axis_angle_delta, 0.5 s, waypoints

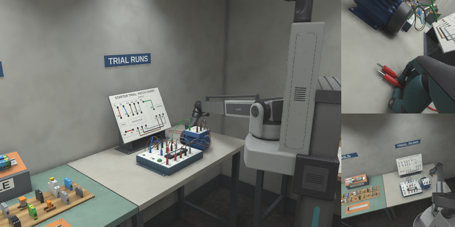R 605 -428 -5, -5 2 -100, 34 94 0, 1, tips 18 33 103, 19 62 103, 6 36 87, -9 32 78, -19 32 71. Base. Camera -53 1344 667, 41 -87 -26, -91 -42 -1

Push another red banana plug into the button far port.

position: 0.0 0.0 -0.3; rotation: 0.16 -0.86 0.48 0.1; gripper: 0.0; thumb: 0.0 0.5 0.1; index: 0.1 -0.5 0.0; middle: 0.0 0.0 0.0; ring: 0.0 0.0 0.0; little: 0.1 0.0 0.0
base: 0.0 0.0 0.0
